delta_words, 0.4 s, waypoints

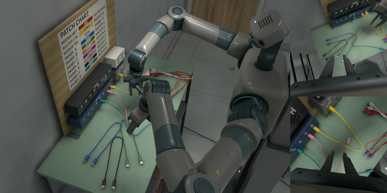R -33 957 1084, -4 98 19, 99 1 14, 36. L -29 792 693, -30 93 22, 58 0 81, 36. Base. Camera 1054, 1 67 74, 100 -2 0

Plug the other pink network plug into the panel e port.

R right 33 down 30 near 5 tipnear 3 cw 15 tipright 1 L right 0 B500500500
